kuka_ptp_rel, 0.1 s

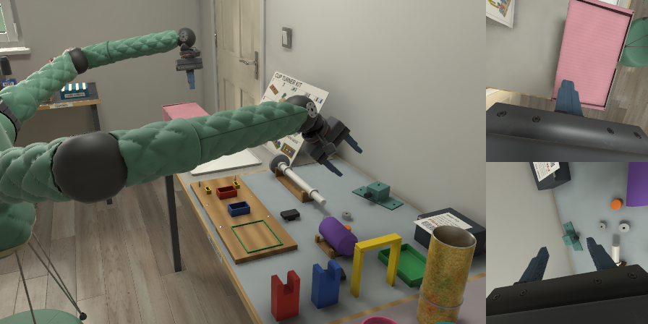R joints 122 54 -122 85 -97 46 -54, 998 -481 202, 71 0 -70, -70 0 -71, 68. L joints 113 60 -102 84 115 -93 -64, 825 466 208, 0 -28 -96, -100 0 0, 0. Torso joints 459. Base. Camera 398 -1324 643, 32 86 -40, 94 -35 -2

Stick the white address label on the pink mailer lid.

R: PTP_REL {A1 -1.04, A2 0.22, A3 0.65, A4 -2.62, A5 1.55, A6 -0.66, A7 -3.06}
